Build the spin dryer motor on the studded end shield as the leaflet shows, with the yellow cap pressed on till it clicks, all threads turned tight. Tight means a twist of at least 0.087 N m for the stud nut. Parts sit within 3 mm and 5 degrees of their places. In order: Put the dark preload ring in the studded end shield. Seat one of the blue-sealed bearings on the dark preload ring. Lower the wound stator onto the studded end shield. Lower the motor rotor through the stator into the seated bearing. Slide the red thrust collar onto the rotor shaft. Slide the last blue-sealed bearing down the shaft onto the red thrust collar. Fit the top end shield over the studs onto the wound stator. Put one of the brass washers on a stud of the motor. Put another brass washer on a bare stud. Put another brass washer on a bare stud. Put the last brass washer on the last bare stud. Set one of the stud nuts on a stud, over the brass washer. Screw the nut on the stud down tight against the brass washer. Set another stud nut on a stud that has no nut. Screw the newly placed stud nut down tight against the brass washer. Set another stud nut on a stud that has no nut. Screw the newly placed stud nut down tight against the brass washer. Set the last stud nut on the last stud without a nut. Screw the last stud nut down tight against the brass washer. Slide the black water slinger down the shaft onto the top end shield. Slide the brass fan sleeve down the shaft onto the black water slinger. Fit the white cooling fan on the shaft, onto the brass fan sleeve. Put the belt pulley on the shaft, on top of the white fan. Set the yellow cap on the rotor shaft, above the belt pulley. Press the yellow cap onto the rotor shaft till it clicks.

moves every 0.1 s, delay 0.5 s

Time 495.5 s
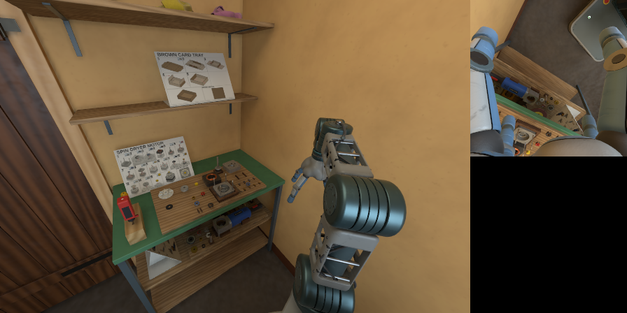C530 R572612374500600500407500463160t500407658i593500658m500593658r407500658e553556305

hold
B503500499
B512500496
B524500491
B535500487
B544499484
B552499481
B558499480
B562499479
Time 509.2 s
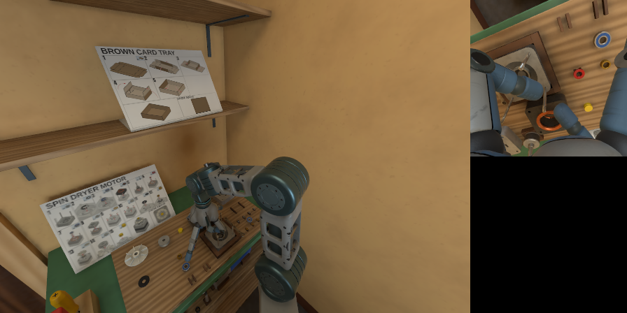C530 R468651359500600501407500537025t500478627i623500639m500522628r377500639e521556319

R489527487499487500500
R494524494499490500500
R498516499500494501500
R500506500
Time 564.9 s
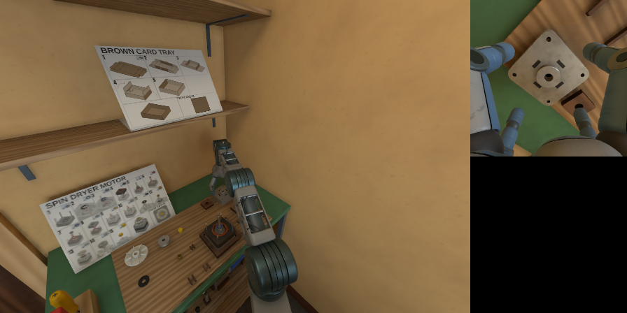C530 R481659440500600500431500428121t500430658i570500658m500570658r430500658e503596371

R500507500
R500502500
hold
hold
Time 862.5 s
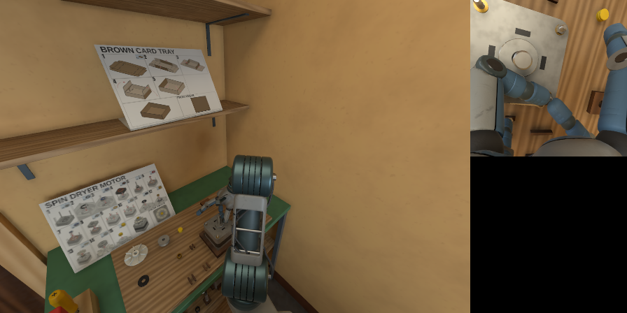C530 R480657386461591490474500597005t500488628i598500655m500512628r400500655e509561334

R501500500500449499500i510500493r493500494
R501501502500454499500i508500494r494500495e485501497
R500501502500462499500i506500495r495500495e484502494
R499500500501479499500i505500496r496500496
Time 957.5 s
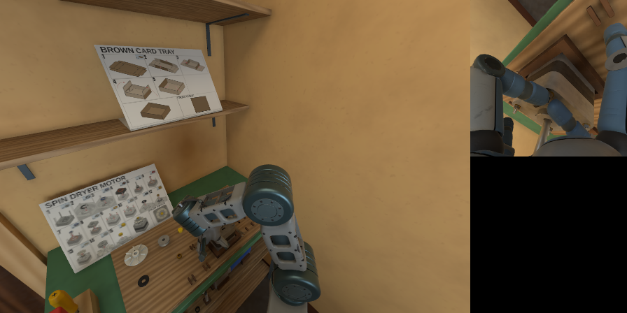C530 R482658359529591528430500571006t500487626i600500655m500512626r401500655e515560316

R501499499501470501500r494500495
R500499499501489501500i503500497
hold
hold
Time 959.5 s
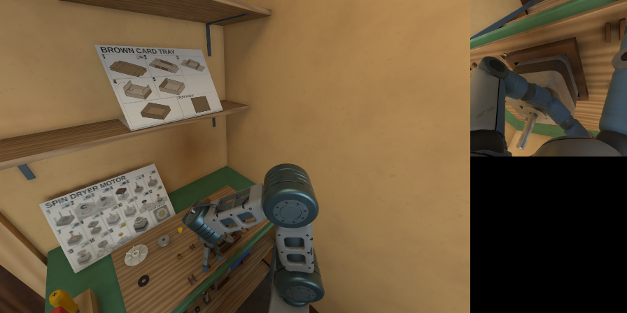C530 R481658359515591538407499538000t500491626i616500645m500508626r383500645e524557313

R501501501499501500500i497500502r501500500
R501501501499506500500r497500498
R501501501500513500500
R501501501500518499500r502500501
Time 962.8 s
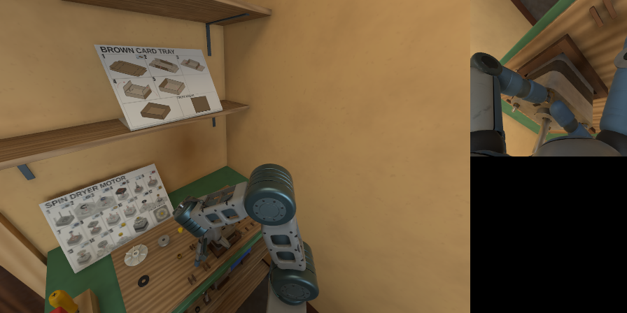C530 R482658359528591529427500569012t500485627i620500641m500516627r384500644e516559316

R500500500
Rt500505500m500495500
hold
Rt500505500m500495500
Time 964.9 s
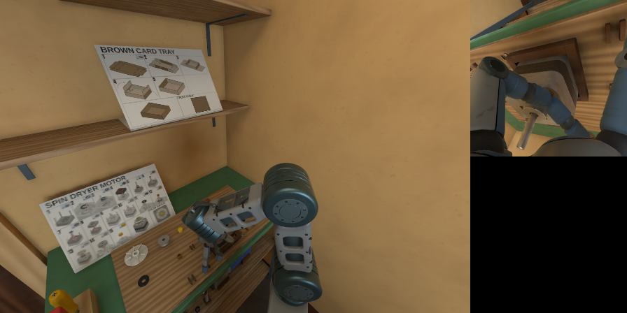C530 R481658359515591538407500538000t500491626i620500642m500508626r381500642e524557313

Rr503500503
Ri502500498r501500500
Ri499500501r498500498
hold
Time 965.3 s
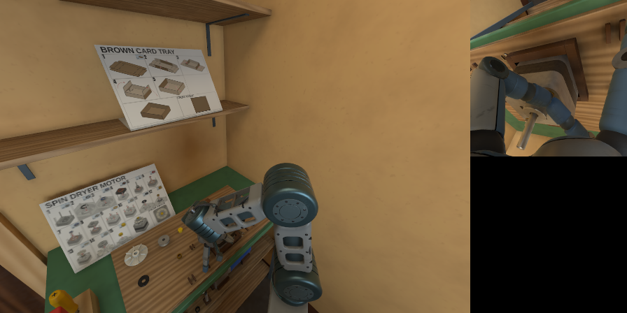C530 R481658359515591538407500538000t500491626i618500644m500508626r382500642e524557313

Rt500501500i497500502r501500501
Ri500500499
hold
Ri499500500
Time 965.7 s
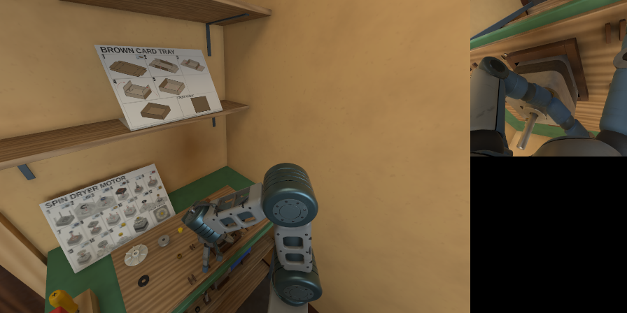C530 R481658359515591538407500538000t500491626i618500643m500508626r384500645e524557313

Ri499500501
Ri500500501r499500499
hold
hold
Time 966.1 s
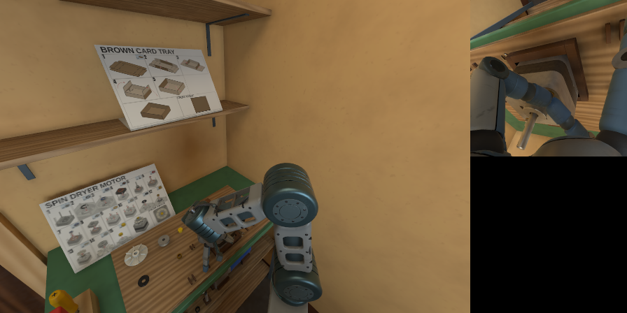C530 R481657359515591538407500538000t500491627i616500645m500508626r383500644e524557313

Ri501500499r498500499
Ri503500497
hold
Ri500500499r498500498
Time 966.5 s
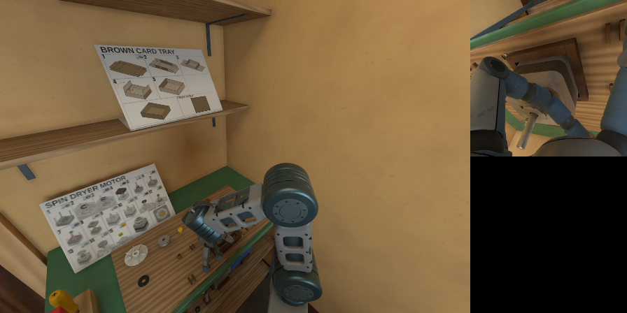C530 R481657359515591538407500538000t500491627i616500644m500509626r385500645e524557313

hold
hold
hold
hold
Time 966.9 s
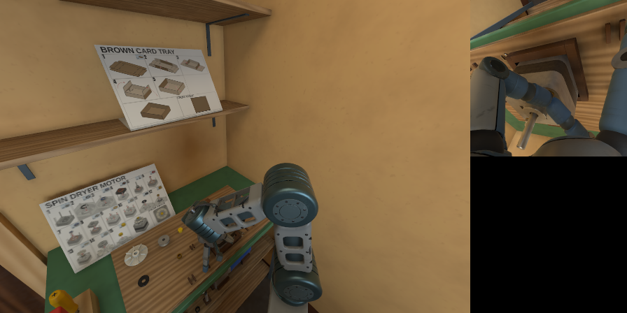C530 R481657359515591538407500538000t500491627i618500644m500509626r382500644e524557313

Ri501500500r499500499
hold
hold
hold
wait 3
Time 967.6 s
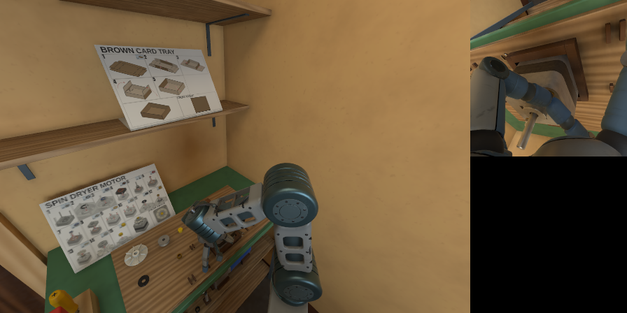C530 R481657359515591538407500538000t500491627i618500643m500509626r381500642e524557313

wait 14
R500500501500501500500
R500500501500505500500
R500500500500510500500
R500501500500512500500t500502499i499500501
R500501501500511500500
R500500501500507500500
Rm500497499
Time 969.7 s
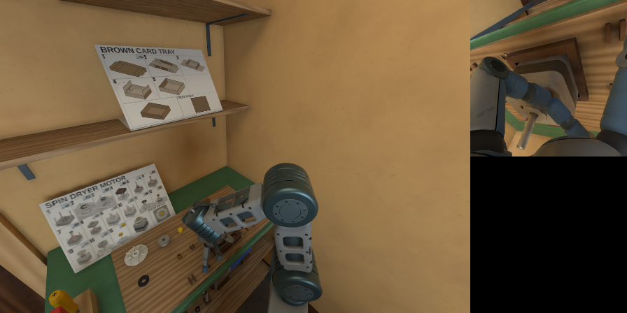C530 R481657359516591538408500538000t500491627i619500643m500508626r380500642e524557314

Rt500502498m500497498
Rt500503498i499500501m500496498
R501501500t500502498m500497498r501500500
Rt500501499i499500500m500499499r501500500
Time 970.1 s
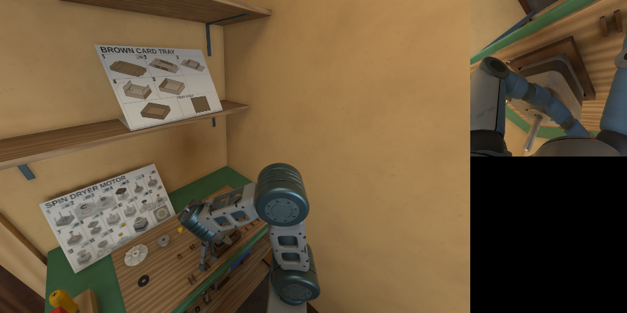C530 R481657359521591535415500552000t500492627i618500643m500508626r380500642e520558314

Rt500499500i500500499m500501500r499500500
Rt500496500i501500499m500504500
Rt500494500m500506500r499500500
Rt500494501i503500498m500507501r498500499
Ri505500496r498500498
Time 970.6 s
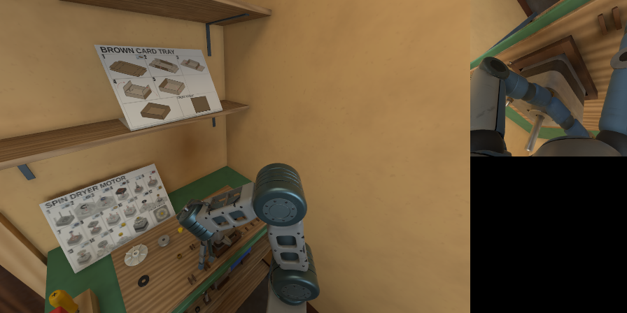C530 R481657359522591535416500554000t500491627i617500644m500508627r381500642e520558315

Ri505500496m500502501r497500497
hold
R499500501500498500500i502500498
R500499502500489500500
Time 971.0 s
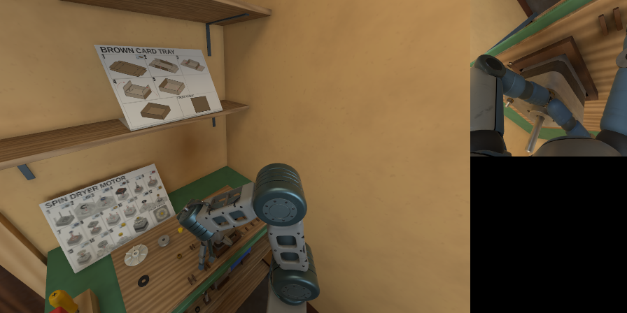C530 R482658358522591534416500554006t500487627i618500643m500512626r379500641e520558314

R501499503500478500500
R501499503500463500500
R499499501500450500500
R498500499500444500500
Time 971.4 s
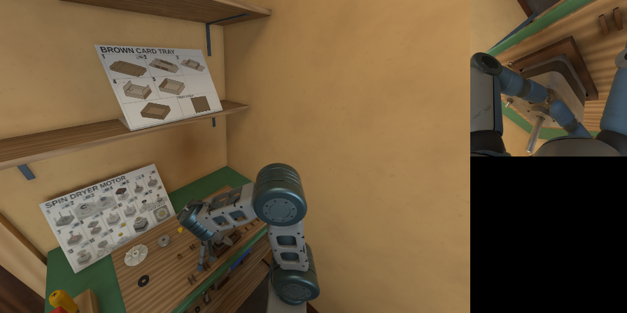C530 R482658359522591534416500554012t500485628i623500639m500515627r377500639e520558315

R499500498500443501500
R500501498499443501500
R501501497500447501500
R500500498500467501500
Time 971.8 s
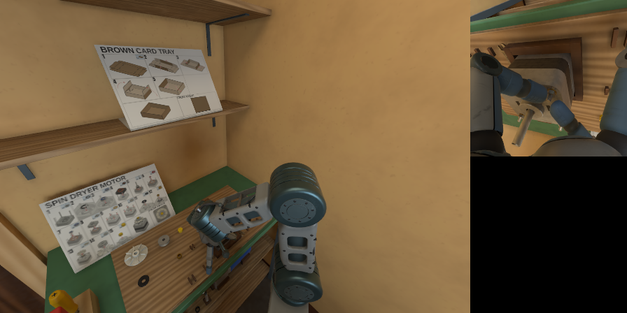C530 R481657360506591540401500514012t500484628i624500639m500515627r376500639e527557313

hold
hold
hold
R502500501t500505500m500495500
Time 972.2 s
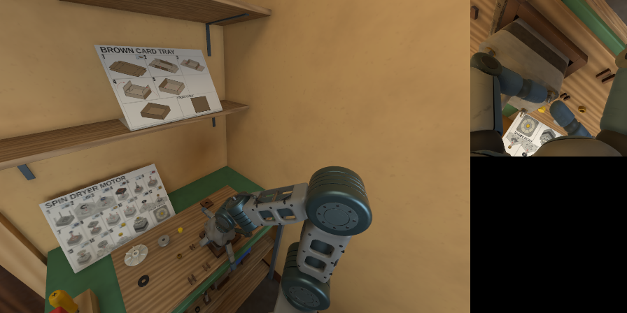C530 R480658359474592531424500434012t500484628i624500639m500515627r376500639e544556308

R502500501
Rt500505500m500495500
Rt500505500m500495500
Rm500499500
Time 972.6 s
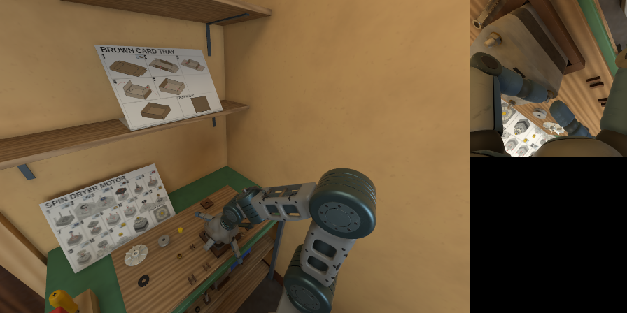C530 R480658358468591525438500421012t500484628i624500639m500515627r376500639e547556307

Rt500505494i499500501m500492492r501500501
Rt500510487i496500504m500484481r504500504
Rt500511485i493500506m500481477r507500506
Rt500510488i493500506m500484482r507500506
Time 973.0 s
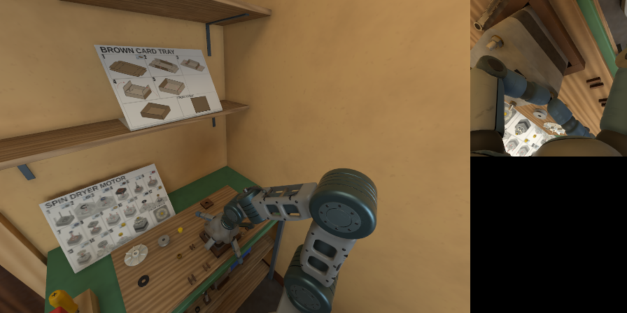C530 R480658358468591525438500421002t500490628i624500639m500511628r376500639e547556306

Rt500508492i493500506m500487487r507500506
Rt500506493i493500505m500489489r507500505
Ri493500505r507500505
Ri494500504r506500504
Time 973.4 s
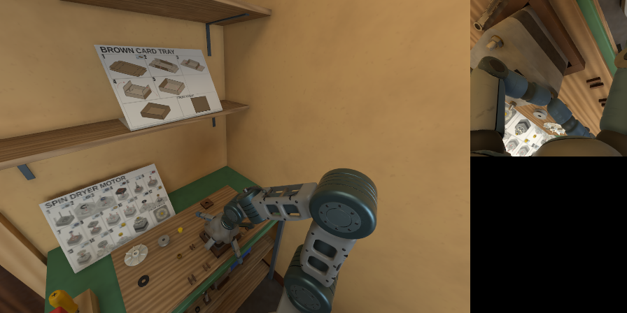C530 R480658358468591525438500422001t500490628i622500640m500511628r378500640e547556306

Ri493500504r507500504
hold
Ri494500503r506500503
Ri494500503r506500503
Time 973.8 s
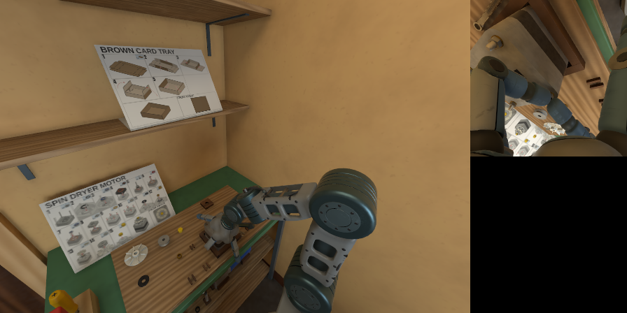C530 R480658358468591525438500422001t500490628i613500647m500511628r387500647e547556306

Ri494500503r506500503
Ri494500503r506500503
hold
hold
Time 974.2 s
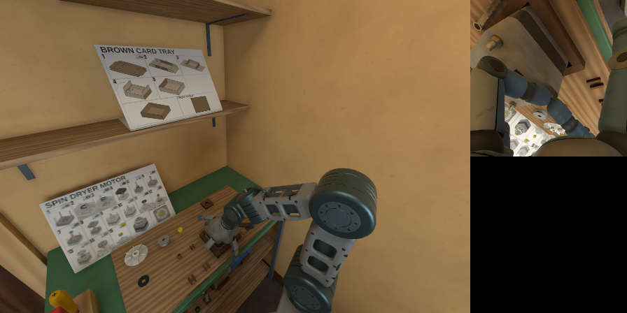C530 R480658358468591525438500422001t500490628i606500651m500511628r394500651e547556307

hold
hold
hold
hold
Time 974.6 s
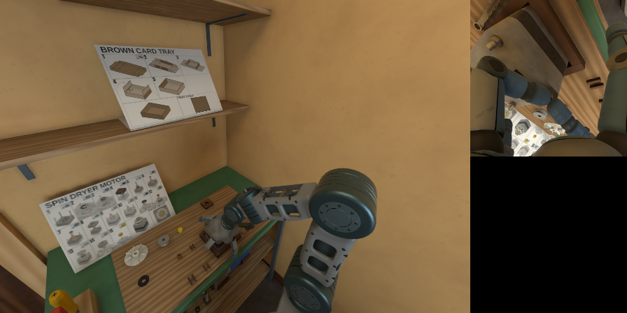C530 R480658358468591525438500422001t500490628i599500655m500511628r401500655e547556307

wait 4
R501500501500503500500
R501500501500508500500
R501500501500513500500t500508492m500487487
R501500501500517500500t500509491m500485485
R501500501500519500500t500510489m500483482e495502499
R501500501500519500500t500512487m500482479
R501500500500519500500t500513486m500480477
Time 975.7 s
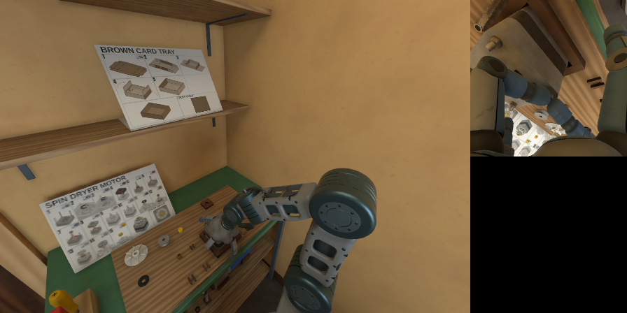C530 R480658359468591526437500423001t500490627i598500656m500511627r402500656e547556307

R500500501499517500500t500513485m500479475
R500500501500511500500
hold
hold
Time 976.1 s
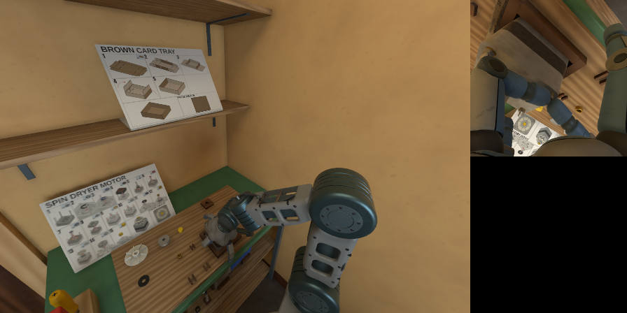C530 R481658359475591532421500439001t500490627i598500656m500511627r402500656e546556307

R500500500
hold
hold
hold
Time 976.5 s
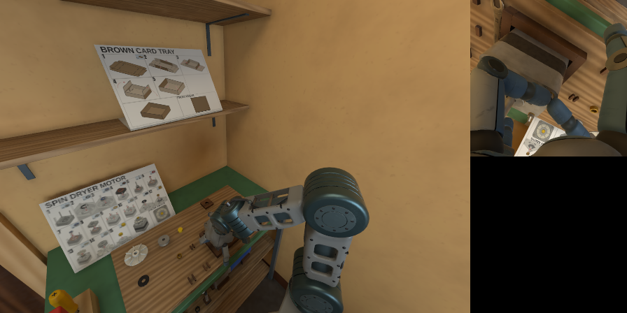C530 R480658359483591538409500459001t500490627i598500656m500511628r402500656e542556308

Rt500512487m500482479
R501500501t500505495m500491492
Rt500499500m500501500
Rt500497500m500503500
Rt500495500m500505500
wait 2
Ri511500494r489500494
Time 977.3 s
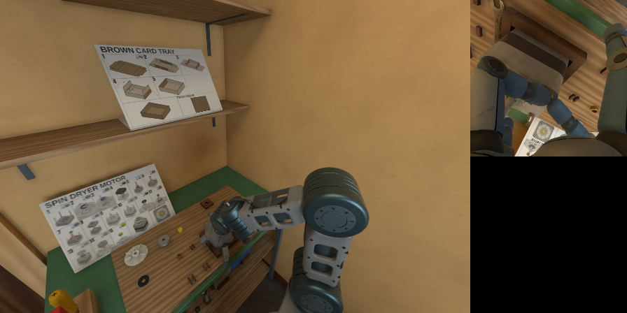C530 R481658359483591537409500459001t500490627i598500656m500511628r402500656e542556308

Ri517500490r483500490
Ri518500489r480500487
Ri516500489r484500489
Ri511500491r489500491
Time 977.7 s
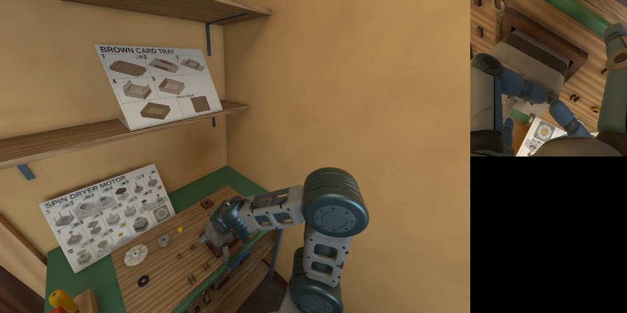C530 R481658359484591538409500459010t500485627i598500656m500515628r402500656e542556307

Ri508500493r493500494
hold
hold
Rr499500499
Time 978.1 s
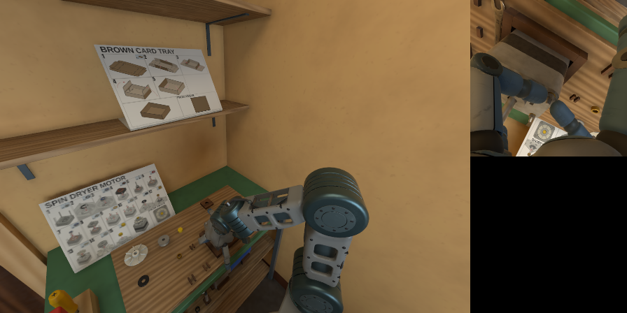C530 R481658359483591537409500459011t500485628i614500647m500516628r386500646e542556307

hold
hold
R499499501499510500500
R498498502499522500500
R499498502500536500500
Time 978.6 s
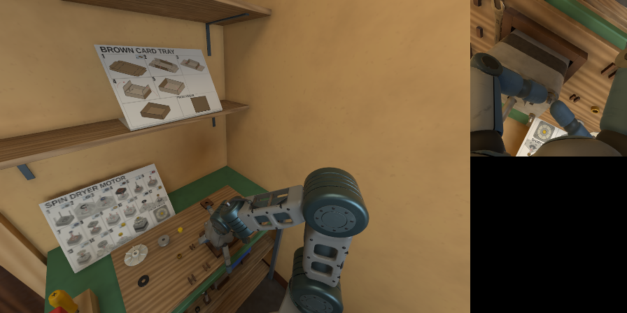C530 R481658359483591537409500459011t500485628i624500639m500516628r377500639e542556307

R501500501500546500500
R501501499500551500500
R500502497500549499500
R500502497500531499500
R500501499500511499500
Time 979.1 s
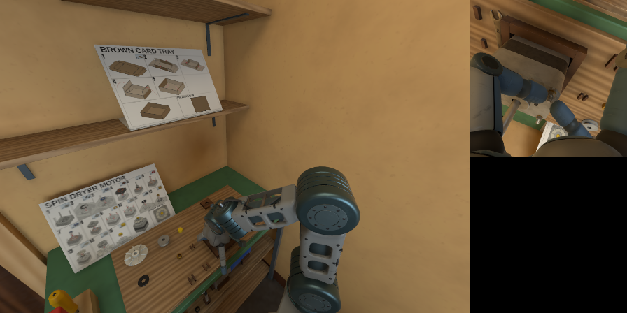C530 R481657360492592539402500481011t500485628i624500639m500516628r376500639e539556309

hold
hold
R499500500t500505500m500495500
R499500500501500500500
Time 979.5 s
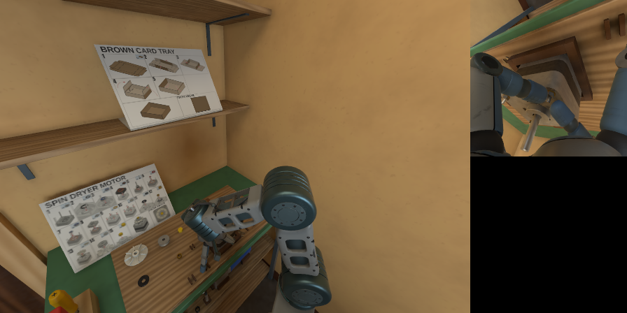C530 R482658359519592535413500549012t500485628i624500639m500516628r376500638e524559313

Rt500505500m500495500
R499500500500499500500t500505500m500495500
R500500500t500500499m500495500
R500500500500500500500t500503497m500496496
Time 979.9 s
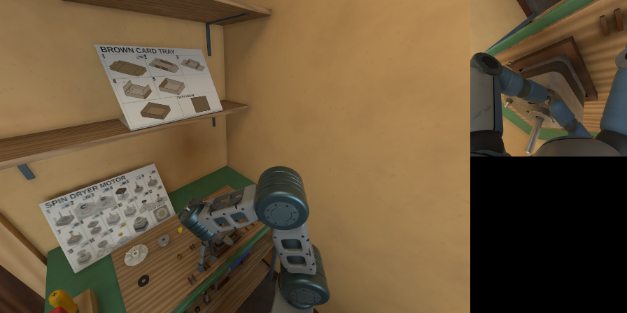C530 R482658359521592534415500553011t500485628i624500639m500516628r376500638e521559314

Rt500508490i497500502m500488486r503500502
Rt500514485i494500505m500482477r506500505
Rt500515484i493500506m500480474r507500506
R500500500t500514485i493500505m500480476r507500505
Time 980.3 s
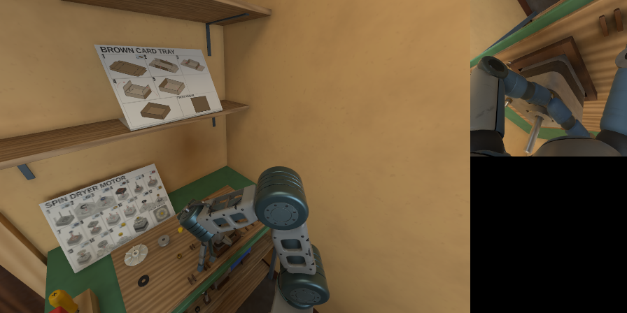C530 R481658359521591535415500552001t500490629i624500639m500511629r376500638e521559314

Ri493500505m500480475r507500505
Rt500515484i493500505m500479474r507500505
Rt500514485i493500505m500480476r507500505
Rt500512488i493500505m500483480r507500505
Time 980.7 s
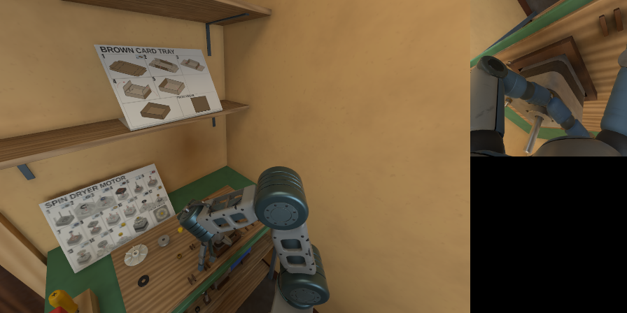C530 R481658359521591535415500553001t500490628i620500641m500510628r380500641e521559314

Rt500510490i493500504m500485484r507500504
Rt500508493i493500504m500488488r507500504
Ri492500504m500489488r508500504
Ri492500504r508500504
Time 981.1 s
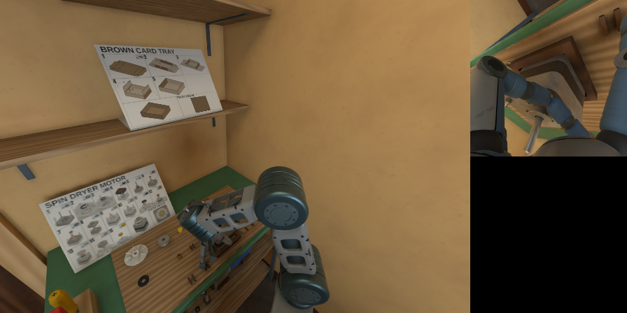C530 R481658359521591535415500553001t500490628i612500648m500510628r388500647e521559314

hold
hold
hold
hold
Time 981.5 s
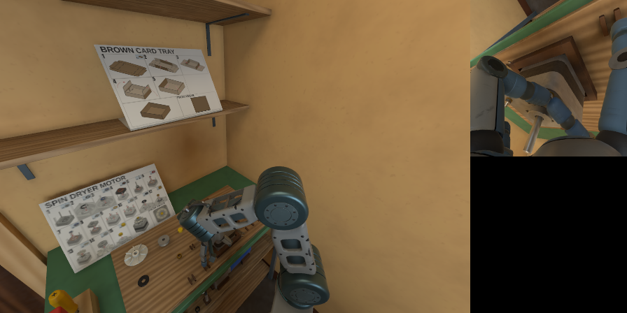C530 R481658359521591535415500553001t500490628i604500653m500510628r396500653e521559314

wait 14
R500500500500503500500
R500500500500507500500
R500500500500512500500
R500500500500516500500m500487486
R500500500500518500500t500510491m500485484
